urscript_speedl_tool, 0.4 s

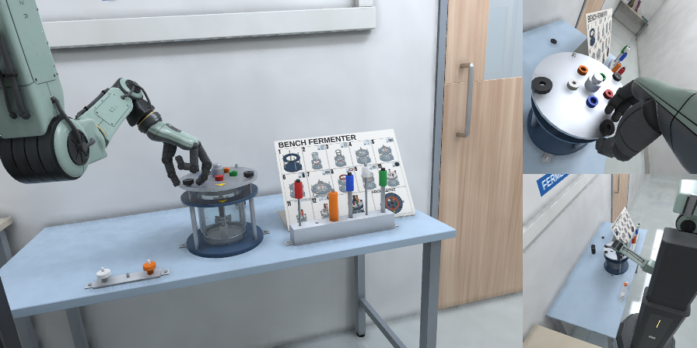R -218 220 884, 0 100 0, 100 0 5, 46, tips 20 25 149, 30 93 149, 8 87 149, -14 48 78. Base. Camera 439, -2 24 97, 100 8 0

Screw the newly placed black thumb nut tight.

speedl(in_tool([0.000, 0.000, 0.000, 0.00, 0.00, 0.00]), a=5)
rq_move(163)
set_thumb([0.000, 0.003, 0.000])
set_index([-0.001, -0.013, 0.002])
set_middle([0.000, 0.000, 0.000])
set_ring([0.000, 0.000, 0.004])
set_base([0.000, 0.000, 0.000])
